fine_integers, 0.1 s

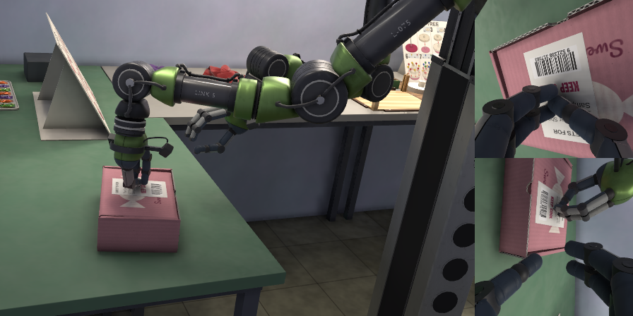R 492 -41 154, 81 31 -50, 47 18 87, 24, tips 0 -21 146, 12 20 147, -12 20 146. L 620 46 93, -19 -46 -87, 32 81 -50, 0, tips 0 3 144, 12 -4 146, -12 -4 147. Base. Camera 662 1207 650, -19 -90 -38, -98 16 13
49225,-4090,15445,13159,19031,11009,2364,0,-2088,14556,1152,1976,14657,-1151,1996,14645,61954,4627,9312,-5481,-28899,7642,0,0,251,14408,1152,-446,14640,-1152,-368,14659,0,0,0

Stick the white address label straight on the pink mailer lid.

49376,-4097,15339,13175,19037,11003,2387,0,-2095,14519,1151,2009,14667,-1151,2006,14640,61934,4660,7822,-5463,-28861,7669,0,0,-12,14262,1151,-174,14518,-1151,-2,14475,2,7,5
